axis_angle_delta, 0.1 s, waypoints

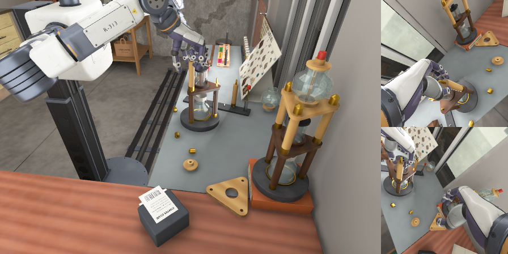R 550 -270 423, 0 1 -100, 82 57 1, 45, tips 15 17 124, 24 77 126, 7 76 126, -10 40 66, -22 39 59. L 527 -22 337, 0 0 -100, -97 26 0, 17, tips 14 -29 124, 24 -61 125, 5 -62 125, -10 -43 56, -22 -42 51. Base. Camera 648 -932 710, -11 78 -61, 99 14 0

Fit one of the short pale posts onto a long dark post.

right position: -0.1 0.0 0.1; gripper: 4.4; thumb: 0.0 0.0 0.0; index: 0.0 0.0 0.0; middle: 0.0 0.0 0.0; ring: 0.0 0.0 0.0; little: 0.0 0.0 -0.1
left position: -0.1 0.0 0.1; rotation: 0.06 0.35 0.94 0.5; gripper: 0.4; thumb: 0.0 -0.1 0.0; index: 0.0 -0.1 0.0; ring: 0.0 0.0 0.0; little: 0.0 0.0 0.0
base: 0.0 0.0 0.0
